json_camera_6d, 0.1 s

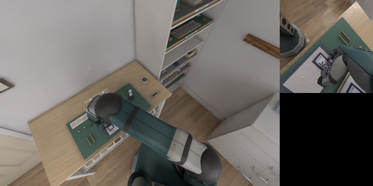R -226 234 910, 45 6 89, -61 75 26, 29, tips 16 17 107, 16 77 108, 6 45 64. Base. Camera 971, 0 -50 -86
{"arm": {"position": [-0.226, 0.234, 0.910], "rotation": [0.654, 0.655, -0.378, -0.605, 0.753, 0.258], "gripper": 0.029, "thumb": [0.016, 0.017, 0.107], "index": [0.016, 0.077, 0.108], "middle": [0.006, 0.045, 0.064]}, "base": [0.000, 0.000, 0.000]}

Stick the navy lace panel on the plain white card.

{"arm": {"position": [-0.227, 0.235, 0.910], "rotation": [0.659, 0.647, -0.383, -0.599, 0.760, 0.254], "gripper": 0.013, "thumb": [0.016, 0.022, 0.106], "index": [0.016, 0.072, 0.107], "middle": [0.006, 0.045, 0.064]}, "base": [0.000, 0.000, 0.000]}
